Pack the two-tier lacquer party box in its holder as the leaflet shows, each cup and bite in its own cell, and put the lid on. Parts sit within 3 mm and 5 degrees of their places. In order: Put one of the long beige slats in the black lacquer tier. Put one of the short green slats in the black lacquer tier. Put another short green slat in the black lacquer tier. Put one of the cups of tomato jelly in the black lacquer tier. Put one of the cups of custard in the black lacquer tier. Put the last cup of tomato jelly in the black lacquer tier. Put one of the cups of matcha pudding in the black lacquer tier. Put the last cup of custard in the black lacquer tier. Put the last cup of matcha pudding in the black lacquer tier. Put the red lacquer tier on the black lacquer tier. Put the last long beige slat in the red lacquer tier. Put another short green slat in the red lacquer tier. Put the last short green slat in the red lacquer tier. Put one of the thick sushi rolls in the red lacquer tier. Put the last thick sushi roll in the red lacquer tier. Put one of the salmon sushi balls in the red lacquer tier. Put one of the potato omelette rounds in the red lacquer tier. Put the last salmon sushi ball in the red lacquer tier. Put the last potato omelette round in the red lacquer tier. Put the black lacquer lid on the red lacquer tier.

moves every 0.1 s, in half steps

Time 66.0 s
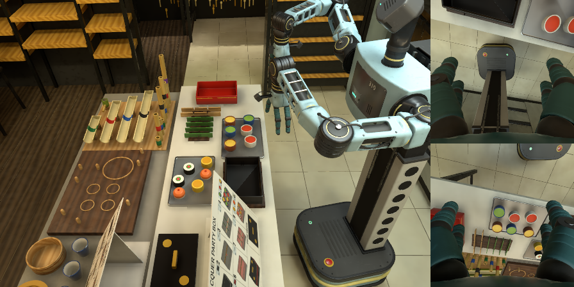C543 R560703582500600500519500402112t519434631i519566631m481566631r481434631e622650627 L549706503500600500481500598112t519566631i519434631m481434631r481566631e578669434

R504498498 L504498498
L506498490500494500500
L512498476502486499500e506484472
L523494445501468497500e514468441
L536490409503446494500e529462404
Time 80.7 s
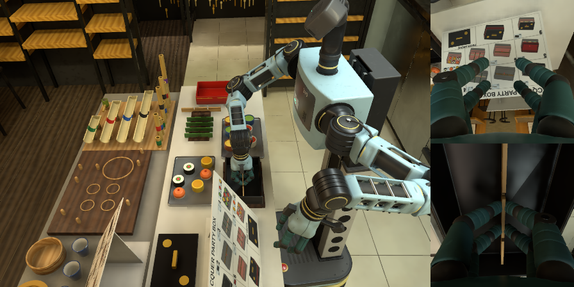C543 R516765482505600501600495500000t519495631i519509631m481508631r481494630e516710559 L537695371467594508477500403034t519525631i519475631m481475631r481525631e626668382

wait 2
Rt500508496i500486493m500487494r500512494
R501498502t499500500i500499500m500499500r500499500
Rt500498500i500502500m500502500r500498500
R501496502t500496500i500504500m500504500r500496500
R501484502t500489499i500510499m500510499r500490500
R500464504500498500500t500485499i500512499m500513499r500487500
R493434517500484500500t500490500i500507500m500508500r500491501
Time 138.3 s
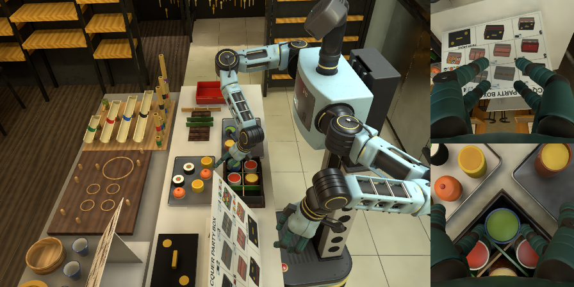C543 R506757502468588534573500569112t518421624i519580624m481533631r481468631e504673548 L537695371467594508477500403034t519525631i519475631m481475631r481525631e626668382

R501516502
hold
hold
hold
hold
Rm500503500r500495500
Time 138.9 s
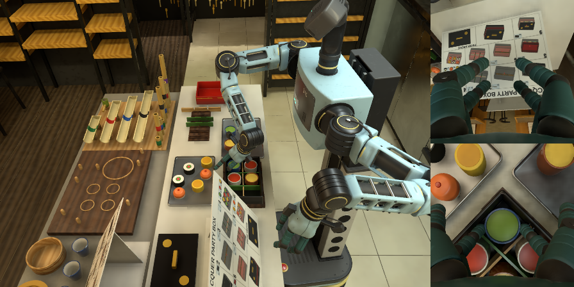C543 R506759502468588534573500569112t518421624i519580624m481533631r481468631e504674547 L537695371467594508477500403034t519525631i519475631m481475631r481525631e626668382

Rm500504500r500494500
Rm500505500r500494500
Rm500502500r500498500
Rm500499500r500501500
Rr500502500
hold
Rr500501500
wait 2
R503488501
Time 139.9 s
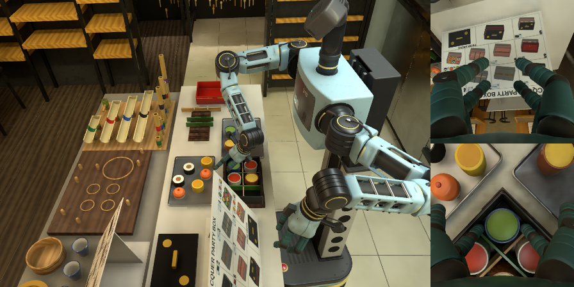C543 R506759502468588534573500569112t518421624i519580624m481535631r481465631e504674547 L537695371467594508477500403034t519525631i519475631m481475631r481525631e626668382

R502474504
R500450513500504500500
R501436531500508500500
R495448568499514498500
R493476607496520497500
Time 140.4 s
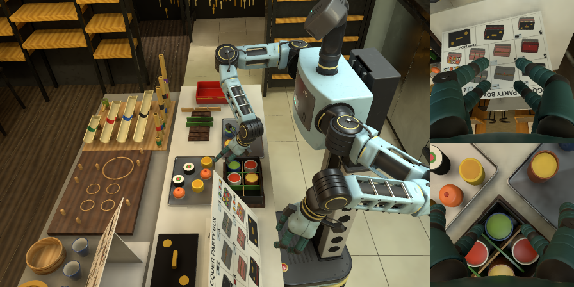C543 R506750506469589534575500566112t518421624i519580624m481535631r481465631e504668553 L537695370467594508477500403034t519525631i519475631m481475631r481525631e626668382

R489502634496526497500
R490514645496528497500e522484628
R493518637498526496500
R494520618498522496500
R498524582499516498500
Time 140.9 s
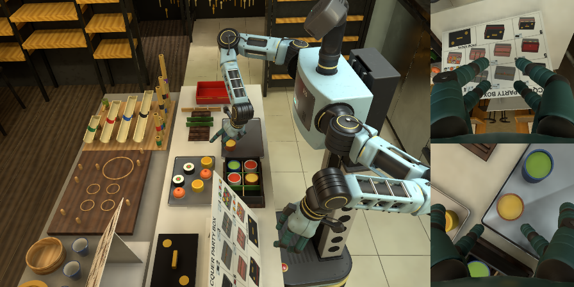C543 R504752533477590536585501552112t518421624i519580624m481535631r481465631e508665579 L537695371467594508477500403034t519525631i519475631m481475631r481525631e626668382

R498528548500512500500
R499522521
hold
R501504502
hold
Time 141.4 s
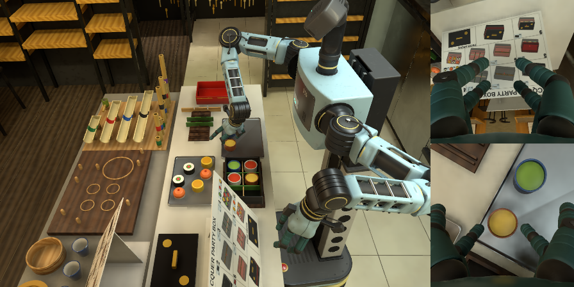C543 R503756538479590537588500548112t518421624i519580624m481535631r481465631e509667583 L537695371467594508477500403034t519525631i519475631m481475631r481525631e626668382

hold
R501504502
R501510502
R501522502499500498500
R503528501
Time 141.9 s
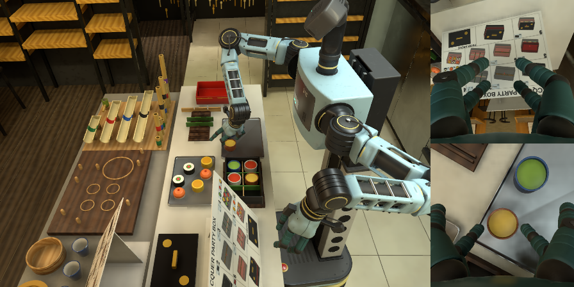C543 R503758538480590537588500548112t518421624i519580624m481535631r481465631e509668583 L537695371467594508477500403034t519525631i519475631m481475631r481525631e626668382

R503528501
R504522503
R501514502
hold
hold
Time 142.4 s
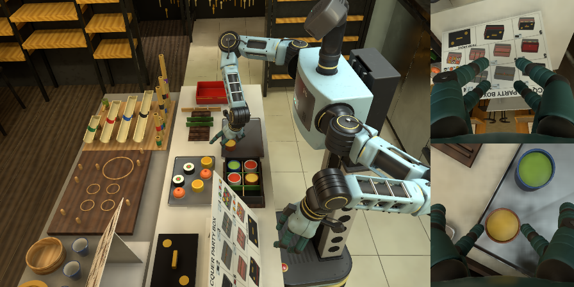C543 R503762538480591537588500548112t518421624i519580624m481535631r481465631e509671582 L537695371467594508477500403034t519525631i519475631m481475631r481525631e626668382

hold
Rm500495500r500506500
hold
Rm500495500
Rm500494499r500506499
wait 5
R504484503
R502464499500496500500
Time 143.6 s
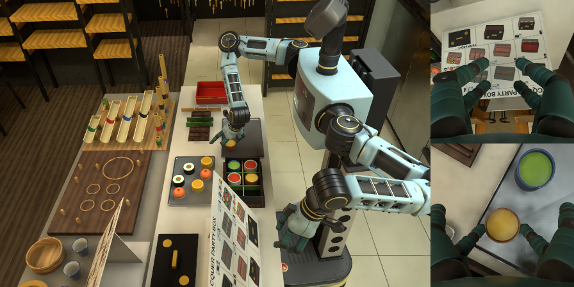C543 R503762538480591537588500548112t518421624i519580624m481533631r481468631e509670582 L537695371467594508477500403034t519525631i519475631m481475631r481525631e626668382

R503432485501478502500
R504412464501458502500
R507418427503434501500e488446456
R506442391503418501500e478460423
R506466366503408501500e473472401
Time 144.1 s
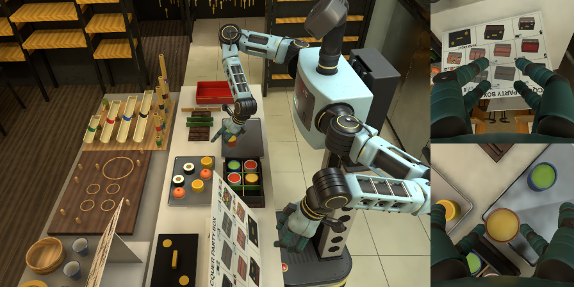C543 R504747528468590530568500573112t518421624i519580624m481533631r481468631e508661577 L537695371467594508477500403034t519525631i519475631m481475631r481525631e626668382

R507478354501404502500e478482398
R506482352499402503500e487484401
R506482352499402503500
R507482354497402504500
R507482354496402502500
